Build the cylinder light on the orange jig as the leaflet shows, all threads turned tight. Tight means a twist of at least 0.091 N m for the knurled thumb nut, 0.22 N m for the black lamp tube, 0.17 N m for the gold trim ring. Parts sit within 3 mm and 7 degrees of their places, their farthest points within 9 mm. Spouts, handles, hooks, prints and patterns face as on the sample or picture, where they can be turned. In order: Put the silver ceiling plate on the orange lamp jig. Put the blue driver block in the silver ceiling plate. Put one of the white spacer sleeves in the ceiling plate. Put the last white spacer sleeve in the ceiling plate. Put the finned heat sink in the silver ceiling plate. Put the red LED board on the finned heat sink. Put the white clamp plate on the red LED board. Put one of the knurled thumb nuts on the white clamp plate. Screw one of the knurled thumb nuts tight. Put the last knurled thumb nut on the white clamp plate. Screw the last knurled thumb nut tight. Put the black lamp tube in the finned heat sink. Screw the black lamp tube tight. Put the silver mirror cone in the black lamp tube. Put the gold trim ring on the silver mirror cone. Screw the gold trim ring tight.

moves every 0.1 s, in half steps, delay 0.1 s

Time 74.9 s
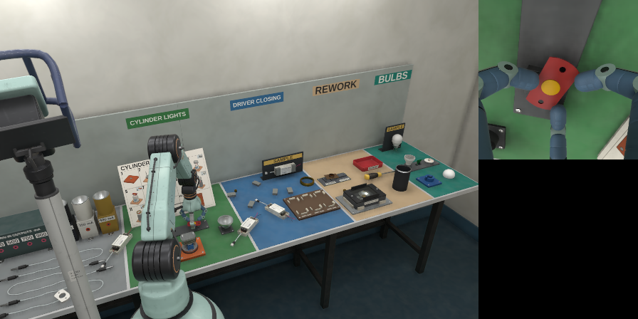C529 R436766579500600496496504600037t500471632i521513630m479513630e431638524

hold
Rt500508497
Ri494495497
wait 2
R500492500t500506497i497496498m503496498
R500482500t500506498i498496499m502496499
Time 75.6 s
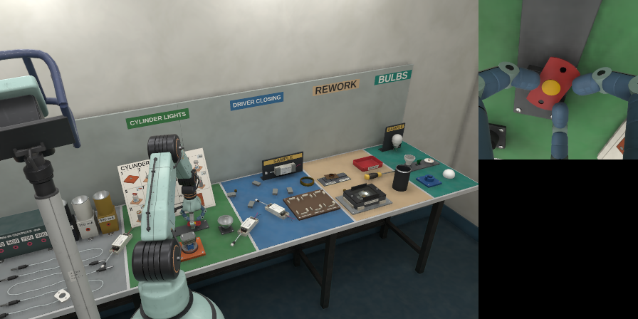C529 R436766579500600496496504600033t500471633i518513631m482513631e431637524

R501468497500498500500t500505498i499497499m501497499
R501456493
R500444482500494500500t500504498i500498500m499498500
R499438471497490499500t500503498i501498500
R499434454497488499500i502499500m498499500
